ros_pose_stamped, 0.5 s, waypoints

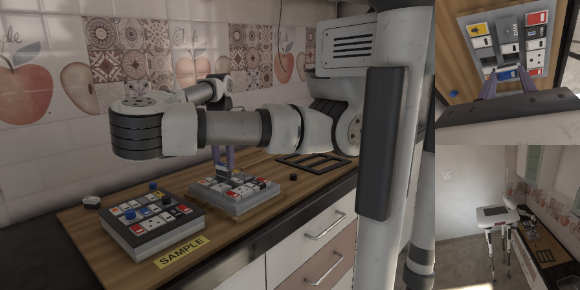R 583 -10 943, 0 0 -100, -100 -4 0, 44. Base. Camera 7 514 1219, 72 -64 -27, -67 -74 -7
pose: {position: {x: 0.5831, y: -0.0105, z: 0.9425}, orientation: {x: 0.722, y: -0.691, z: -0.002, w: 0.000}}
gripper: {position: 0.0437}
base: {forward: 0.0000, left: 0.0000, turn_left: 0.000}

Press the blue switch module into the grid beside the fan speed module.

pose: {position: {x: 0.5716, y: -0.0220, z: 0.9214}, orientation: {x: 0.698, y: -0.716, z: -0.002, w: 0.000}}
gripper: {position: 0.0297}
